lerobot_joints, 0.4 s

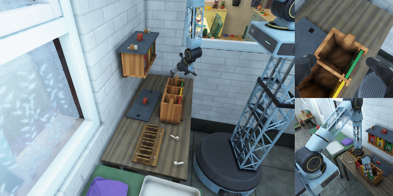R joints -4 63 -2 124 60 -33 102, 564 -126 265, 20 -50 -84, -92 -39 1, 98, tips 0 -66 176, 30 123 159, 0 55 178, -30 124 157. Torso joints 931. Base. Camera 675 1053 923, 9 -79 -61, -99 -12 0
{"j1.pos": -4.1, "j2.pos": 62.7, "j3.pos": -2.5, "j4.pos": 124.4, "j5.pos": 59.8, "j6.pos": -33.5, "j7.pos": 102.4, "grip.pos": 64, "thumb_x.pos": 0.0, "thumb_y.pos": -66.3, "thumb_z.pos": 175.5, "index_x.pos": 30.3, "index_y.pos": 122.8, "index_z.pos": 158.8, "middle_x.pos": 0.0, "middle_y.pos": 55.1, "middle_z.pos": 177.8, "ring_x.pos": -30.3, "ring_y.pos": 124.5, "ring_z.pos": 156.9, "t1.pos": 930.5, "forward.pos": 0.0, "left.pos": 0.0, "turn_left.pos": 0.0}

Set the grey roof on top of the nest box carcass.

{"j1.pos": -4.6, "j2.pos": 64.9, "j3.pos": -1.5, "j4.pos": 123.6, "j5.pos": 43.8, "j6.pos": -40.4, "j7.pos": 102.1, "grip.pos": 49, "thumb_x.pos": 0.0, "thumb_y.pos": -52.3, "thumb_z.pos": 175.7, "index_x.pos": 30.3, "index_y.pos": 125.0, "index_z.pos": 157.3, "middle_x.pos": 0.0, "middle_y.pos": 44.5, "middle_z.pos": 177.8, "ring_x.pos": -30.3, "ring_y.pos": 124.0, "ring_z.pos": 157.3, "t1.pos": 930.6, "forward.pos": -0.1, "left.pos": 0.0, "turn_left.pos": 0.0}
